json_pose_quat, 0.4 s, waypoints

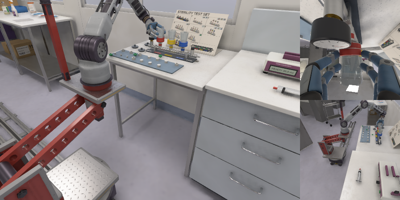R 895 -15 991, -22 -85 -48, 97 -26 1, 52, tips 18 -32 146, 18 35 146, -18 34 147, -18 -31 146. Base. Camera -240 -769 1316, 67 50 -55, 60 -80 0
{"arm": {"position": [0.895, -0.015, 0.991], "rotation": [0.315, 0.682, 0.522, -0.404], "gripper": 0.052, "thumb": [0.018, -0.032, 0.146], "index": [0.018, 0.035, 0.146], "middle": [-0.018, 0.034, 0.147], "ring": [-0.018, -0.031, 0.146]}, "base": [0.000, 0.000, 0.000]}

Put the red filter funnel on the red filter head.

{"arm": {"position": [0.895, -0.016, 0.992], "rotation": [0.314, 0.683, 0.521, -0.404], "gripper": 0.067, "thumb": [0.018, -0.043, 0.146], "index": [0.018, 0.043, 0.146], "middle": [-0.018, 0.043, 0.146], "ring": [-0.018, -0.041, 0.146]}}
